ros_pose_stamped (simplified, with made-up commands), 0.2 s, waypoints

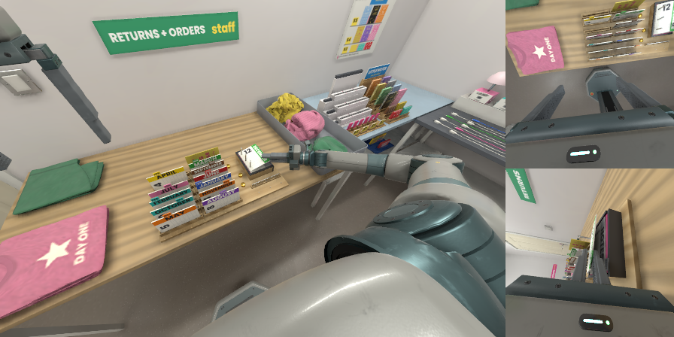R 612 -358 888, 65 74 -19, -5 -21 -98, 12. L 461 153 1279, 0 0 -100, 0 -100 0, 128. Base. Camera 124 -38 1463, 59 -31 -75, -46 -89 0
right_pose: {position: {x: 0.6123, y: -0.3578, z: 0.8876}, orientation: {x: -0.736, y: 0.235, z: -0.253, w: 0.583}}
right_gripper: {position: 0.0124}
left_pose: {position: {x: 0.4614, y: 0.1533, z: 1.2795}, orientation: {x: -1.000, y: 0.000, z: 0.001, w: 0.001}}
left_gripper: {position: 0.1280}
base: {forward: 0.0000, left: 0.0000, turn_left: 0.000}

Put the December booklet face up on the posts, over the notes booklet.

right_pose: {position: {x: 0.6112, y: -0.3587, z: 0.8863}, orientation: {x: -0.736, y: 0.235, z: -0.252, w: 0.582}}
left_pose: {position: {x: 0.4612, y: 0.1535, z: 1.2795}, orientation: {x: -1.000, y: 0.000, z: 0.001, w: 0.001}}
base: {forward: 0.0001, left: 0.0000, turn_left: 0.000}
